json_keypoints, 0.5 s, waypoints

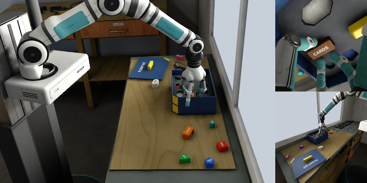R 613 358 897, -1 0 -100, 95 32 0, 34, tips 0 -25 146, 111 -36 131, 15 20 146, -15 20 146, -112 -36 130. Base. Camera 927 -915 1708, -37 78 -52, 92 38 -8
{"arm": {"points": [613.9, 357.3, 1017.2, 587.6, 349.1, 897.3, 638.8, 366.6, 897.1], "thumb": [0.0, -25.3, 146.2], "index": [110.7, -36.0, 131.2], "middle": [14.7, 20.2, 146.0], "ring": [-14.8, 20.2, 146.5], "little": [-111.8, -36.1, 129.9]}, "base": [0.0, 0.0, 0.000]}

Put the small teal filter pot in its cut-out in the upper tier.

{"arm": {"points": [649.4, 321.1, 1070.5, 622.6, 307.0, 950.7, 674.6, 335.7, 950.4], "thumb": [0.0, -27.7, 146.2], "index": [113.7, -37.0, 128.2], "middle": [16.4, 22.0, 146.0], "ring": [-16.6, 22.8, 146.5], "little": [-112.4, -36.1, 129.4]}}
